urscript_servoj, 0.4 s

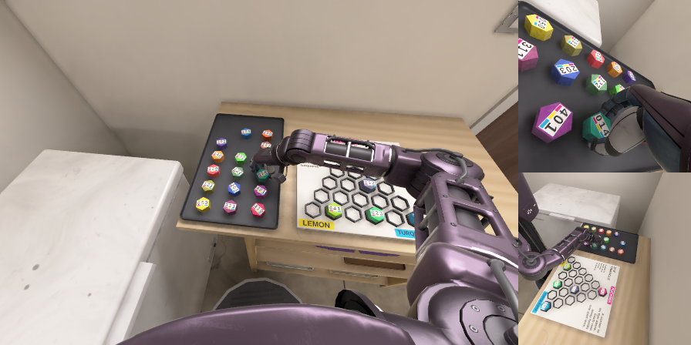R joints 65 44 -84 110 57 -50 20, 475 -47 875, 0 0 -100, 64 77 0, 33, tips 12 16 105, 20 61 106, 6 62 105, -8 34 55, -18 33 50. Torso joints 674. Base. Camera 123 -8 1385, 57 -4 -82, -8 -100 0
servoj([1.1329, 0.7618, -1.4674, 1.9134, 0.9925, -0.8685, 0.3573])
rq_move(151)
set_thumb([0.012, 0.016, 0.105])
set_index([0.020, 0.061, 0.106])
set_middle([0.006, 0.062, 0.105])
set_ring([-0.008, 0.034, 0.055])
set_little([-0.018, 0.033, 0.050])
set_torso([0.674])
set_base([0.000, 0.000, 0.0000])

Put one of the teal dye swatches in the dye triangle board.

servoj([1.1666, 0.7770, -1.4505, 1.9459, 1.0290, -0.9034, 0.3596])
rq_move(204)
set_thumb([0.013, 0.031, 0.101])
set_index([0.019, 0.054, 0.103])
set_middle([0.005, 0.055, 0.103])
set_ring([-0.008, 0.034, 0.052])
set_little([-0.017, 0.034, 0.047])
set_base([0.000, 0.000, -0.0002])
